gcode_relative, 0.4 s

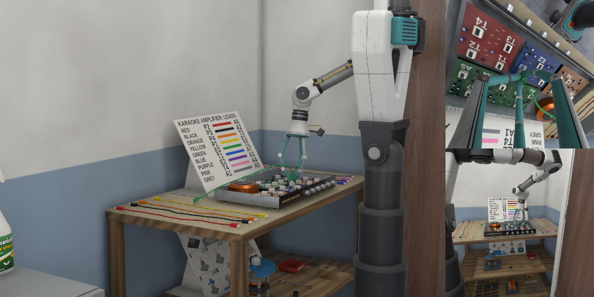R 487 -414 898, 1 21 -98, 0 98 21, 5, tips 0 -3 196, 11 4 198, -10 4 199. Base. Camera -606 1649 1345, 55 -82 -15, -83 -56 0

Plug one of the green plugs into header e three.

G91 G1 X0.0 Y0.0 Z0.0 A0.0 B0.0 C0.0 S0.0
M100 (middle) 0.2 1.0 0.0
